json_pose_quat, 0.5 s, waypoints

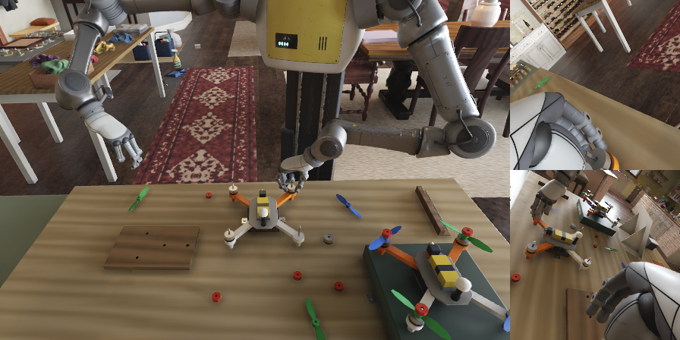R 492 -402 1038, 0 0 -100, 18 98 0, 39, tips 14 23 134, 26 78 135, 7 78 135, -11 43 71. L 256 24 874, 1 0 -100, 0 100 0, 18, tips 16 -33 134, 26 -68 135, 6 -67 135, -11 -47 60. Base. Camera 1029 220 1532, -74 -31 -59, -37 93 -3
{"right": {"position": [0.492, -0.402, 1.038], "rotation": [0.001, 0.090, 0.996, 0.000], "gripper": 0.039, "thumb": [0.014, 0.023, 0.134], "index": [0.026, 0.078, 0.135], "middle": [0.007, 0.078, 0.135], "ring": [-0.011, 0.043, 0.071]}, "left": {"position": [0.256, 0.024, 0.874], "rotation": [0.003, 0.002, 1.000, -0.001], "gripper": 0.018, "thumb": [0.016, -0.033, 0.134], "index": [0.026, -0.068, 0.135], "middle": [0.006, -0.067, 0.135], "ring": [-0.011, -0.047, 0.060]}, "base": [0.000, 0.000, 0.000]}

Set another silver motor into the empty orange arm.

{"right": {"middle": [0.007, 0.079, 0.135]}, "left": {"position": [0.256, 0.024, 0.873], "rotation": [0.004, 0.002, 1.000, -0.001], "gripper": 0.021, "thumb": [0.016, -0.032, 0.134], "index": [0.026, -0.069, 0.135], "middle": [0.006, -0.068, 0.135]}}
